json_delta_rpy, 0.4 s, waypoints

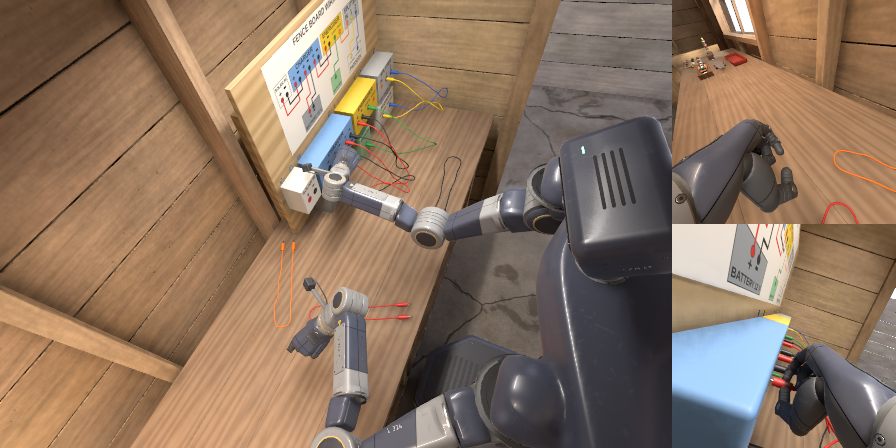R 700 -387 185, 38 -48 -80, -8 -87 48, 0, tips 16 37 105, 18 57 108, 6 45 63, -10 43 56, -22 41 51. L 552 197 116, 42 -13 -90, -30 -95 0, 10, tips 18 -29 106, 17 -65 108, 7 -43 74, -10 -40 66, -21 -39 59. Base. Camera 201 356 1047, 37 -46 -81, -88 -44 -16

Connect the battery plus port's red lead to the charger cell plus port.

{"right": {"position": {"x": 13.0, "y": 4.4, "z": -1.0}, "rotation": {"roll": -0.1, "pitch": -0.1, "yaw": 0.6}, "thumb": {"thumb_x": 6.8, "thumb_y": 27.6, "thumb_z": -21.6}, "index": {"index_x": 7.2, "index_y": -27.2, "index_z": -22.2}, "middle": {"middle_x": 0.0, "middle_y": -0.8, "middle_z": -0.4}, "ring": {"ring_x": -0.1, "ring_y": 0.1, "ring_z": -0.6}, "little": {"little_x": 0.8, "little_y": -1.0, "little_z": 0.7}}, "left": {"position": {"x": 2.4, "y": 0.2, "z": -1.6}, "rotation": {"roll": -0.3, "pitch": 0.0, "yaw": 0.0}, "thumb": {"thumb_x": -0.1, "thumb_y": -0.2, "thumb_z": -0.5}, "index": {"index_x": 0.3, "index_y": -0.8, "index_z": -0.1}, "middle": {"middle_x": 0.0, "middle_y": -0.1, "middle_z": 0.2}, "ring": {"ring_x": 0.0, "ring_y": 0.1, "ring_z": -0.6}, "little": {"little_x": 0.2, "little_y": 0.0, "little_z": -0.9}}, "base": {"forward": 0.2, "left": 0.4, "turn_left": 0.1}}
